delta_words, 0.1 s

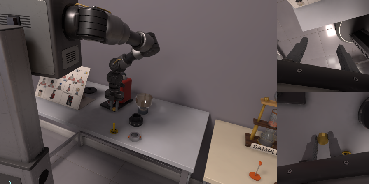R -113 627 1090, 0 100 1, 96 0 -30, 23. L -663 357 1191, 0 100 0, 60 0 -80, 66. Base. Camera 703, 3 42 91, 100 -6 0

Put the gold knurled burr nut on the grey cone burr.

R left 1 up 44 away 29 tipnear 1 ccw 18 close 23 L right 0 B500500500
